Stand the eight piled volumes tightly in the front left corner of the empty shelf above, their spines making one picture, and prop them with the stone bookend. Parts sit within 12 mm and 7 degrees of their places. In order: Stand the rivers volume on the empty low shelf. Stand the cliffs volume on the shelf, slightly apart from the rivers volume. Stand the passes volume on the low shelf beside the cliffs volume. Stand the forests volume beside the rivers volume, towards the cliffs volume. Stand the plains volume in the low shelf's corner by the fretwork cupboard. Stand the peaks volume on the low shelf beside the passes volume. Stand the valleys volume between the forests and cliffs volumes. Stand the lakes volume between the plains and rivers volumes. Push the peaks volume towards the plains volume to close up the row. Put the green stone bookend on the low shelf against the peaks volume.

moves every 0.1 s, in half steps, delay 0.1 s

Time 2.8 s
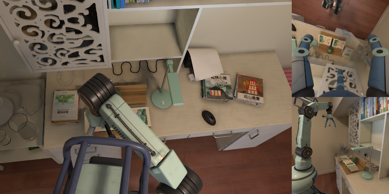C564 R481709326500600501401500511142t500418647i571541647m429541647e537685272

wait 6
B500499501
B501496505
B502492511
B503486518
B504481525
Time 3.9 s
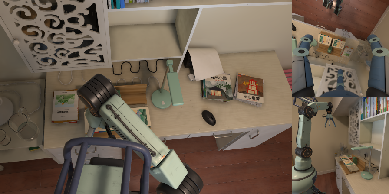C564 R482709325500600501400500510142t500418647i571541647m429541647e539685272

B505476532
B505472536
B506469540
B507467544
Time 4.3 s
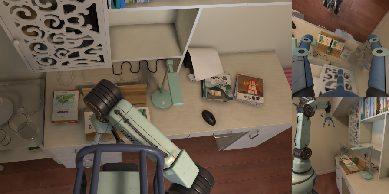C564 R487709320500600501400500499142t500418647i571541647m429541647e551685274

B508465547
B509463549
B509464548
B508465547
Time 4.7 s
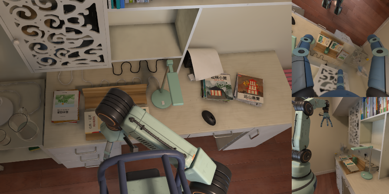C564 R494709315500600501401500487142t500418647i571541647m429541647e561685276

B507467544
B507468541
B506471538
B505476532
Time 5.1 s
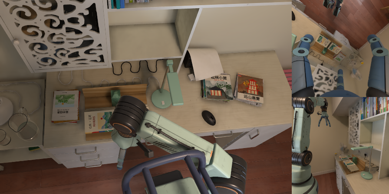C564 R504709310500600501404500472142t500418647i571541647m429541647e577685282

B504480527
B503485520
B502490514
B501495507
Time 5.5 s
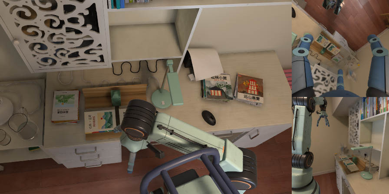C564 R509709308500600501406500465142t500418647i571541647m429541647e583685286

hold
hold
hold
hold
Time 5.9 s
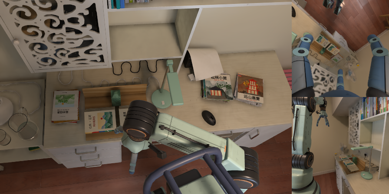C564 R509709308500600501407500464142t500418647i571541647m429541647e583685286

hold
hold
hold
E499505
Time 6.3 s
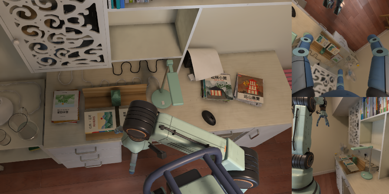C564 R509709308500600501407500464142t500418647i571541647m429541647e583685286

E496512
E495515
hold
hold
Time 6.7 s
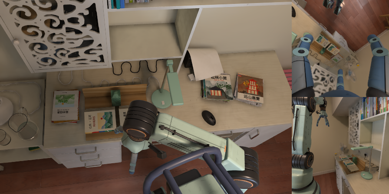C564 R509709308500600501407500464142t500418647i571541647m429541647e583685286

hold
hold
hold
hold
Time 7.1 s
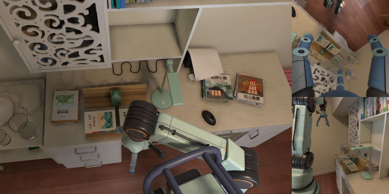C564 R509709308500600501407500464142t500418647i571541647m429541647e583685286

hold
hold
hold
hold
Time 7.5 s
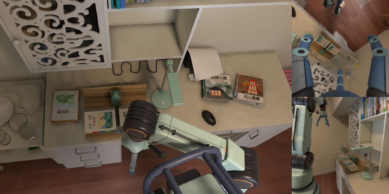C564 R509709308500600501407500464142t500418647i571541647m429541647e583685286

hold
hold
hold
hold
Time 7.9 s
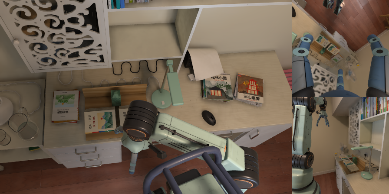C564 R509709308500600501407500464142t500418647i571541647m429541647e583685286

hold
hold
hold
hold
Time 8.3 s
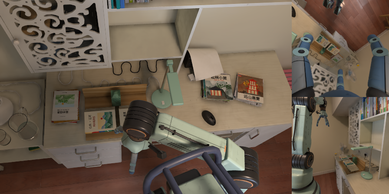C564 R509709308500600501407500464142t500418647i571541647m429541647e583685286

hold
hold
hold
hold
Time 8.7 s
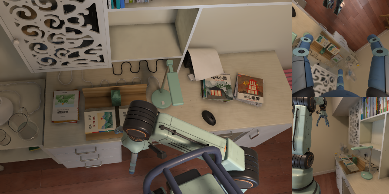C564 R509709308500600501407500464142t500418647i571541647m429541647e583685286

hold
R493512497500502504500t500507500i494497500m506497500
R483528494503502510500t500512500i490494500m510494500
R473550487502504518500t500511500i490494500m510494500
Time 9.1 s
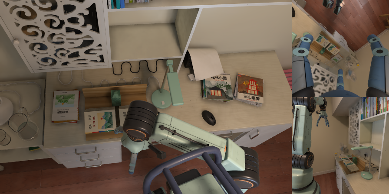C564 R508711308497600501406498465140t500422647i568539647m432539647e585685285

R462568481501506524500t500509499i491495499m509495499
R456580475501508530500t500506500i491495500m509495500
R453588467498508533500t500505500i490495500m510495500
R455588461495510535500t500505500i490494500m510494500
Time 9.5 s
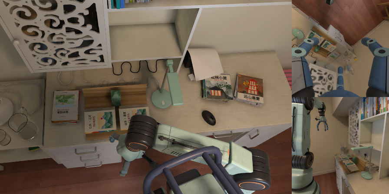C564 R499726303479598503407481469114t500434647i555532647m444532647e595684284

R456584459493512536500t500507500i490494500m510494500
R459580456489512534500t500508500i490494500m510494500
R461576457485514535500t500508500i490494500m510494500
R466566461483514532500t500508500i490494500m510494500
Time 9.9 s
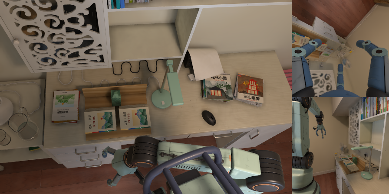C564 R489744295456590500412457479090t500442647i544525647m456525647e602685283

R467560464483516532500t500508500i490494500m510494500
R470554467482518530500t500509500i495497500m505497500
R472546472480518529500t500510500i495497500m505497500
R474540479481520527500t500512500i496498500m504498500
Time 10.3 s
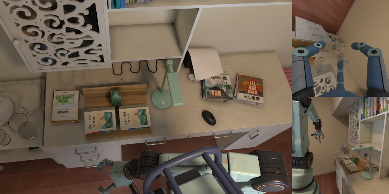C564 R481756287437578496422437496069t500452647i534520647m466520647e603685283

R473536486482522525500t500505500i498499500m502499500
R473532492482522525500t500507499i488493497m512493497
R473528498482524525500t500505500i499499500m501499500
R474524505483524523500t500508498i491495497m509495497
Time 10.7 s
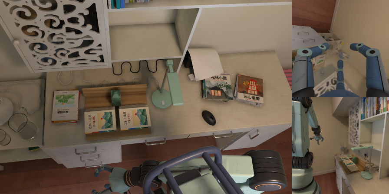C564 R475763285423564497437424517052t500461646i528516646m472516646e599684284

R477522510483526521500t500502500i504502501m496503501
R476520519484528520500i504502501m496502501
R476520525486528520500
R476520529488528521500
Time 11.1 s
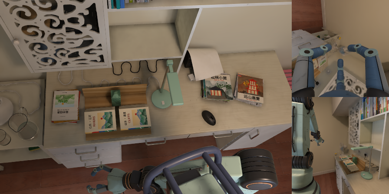C564 R470767287415553505452420535050t500465646i528516646m472516646e593684284

R478518536488530519500
R477520543489532517500
R477522545491532518500
R477522549494532517500
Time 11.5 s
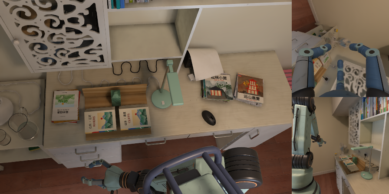C564 R464771296411540522476418553054t500465646i531517647m469517647e579685286

R484520543495528513500
R493512523497516507500
hold
R500498500
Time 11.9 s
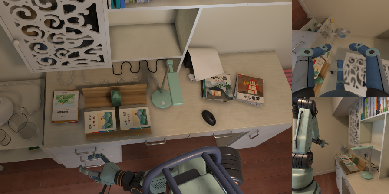C564 R461774304413534535492419558055t500465646i531517647m469517647e571687286

hold
hold
hold
hold
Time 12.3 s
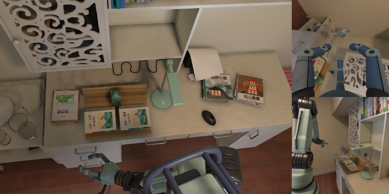C564 R461774304413534535492419558055t500465646i531517647m469517647e571687286

hold
hold
hold
hold
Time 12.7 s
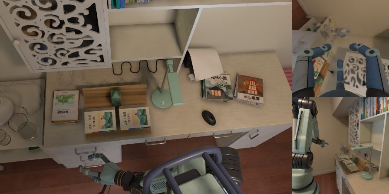C564 R461774304413534535492419558055t500465646i531517647m469517647e571687286

hold
hold
hold
hold
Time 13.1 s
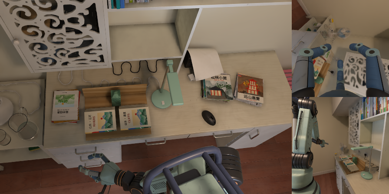C564 R461774304413534535492419558055t500465646i531517647m469517647e571687286

hold
hold
hold
hold
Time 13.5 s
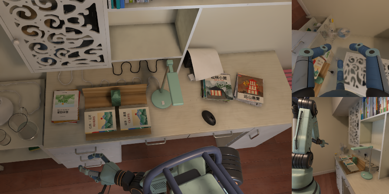C564 R461774304413534535492419558055t500465646i531517647m469517647e571687286

hold
hold
hold
hold
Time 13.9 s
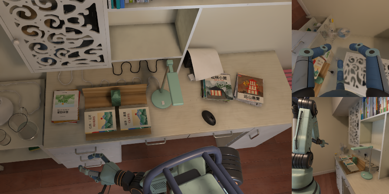C564 R461774304413534535492419558055t500465646i531517647m469517647e571687286

hold
hold
hold
hold
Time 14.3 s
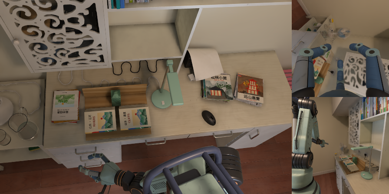C564 R461774304413534535492419558055t500465646i531517647m469517647e571687286

hold
hold
hold
hold
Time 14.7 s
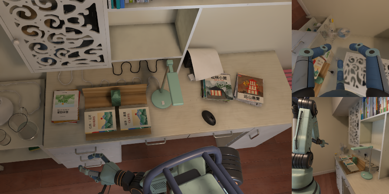C564 R461774304413534535492419558055t500465646i531517647m469517647e571687286

hold
hold
hold
hold
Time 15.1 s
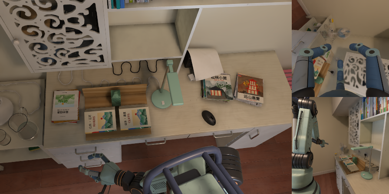C564 R461774304413534535492419558055t500465646i531517647m469517647e571687286

hold
hold
hold
hold
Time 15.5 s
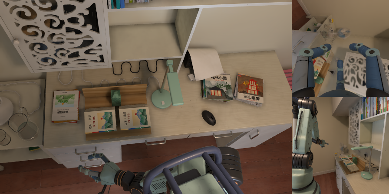C564 R461774304413534535492419558055t500465646i531517647m469517647e571687286

hold
hold
hold
hold
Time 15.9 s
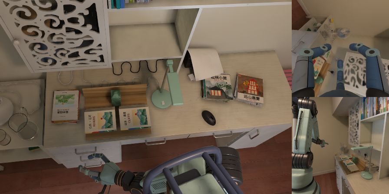C564 R461774304413534535492419558055t500465646i531517647m469517647e571687286

hold
hold
hold
hold
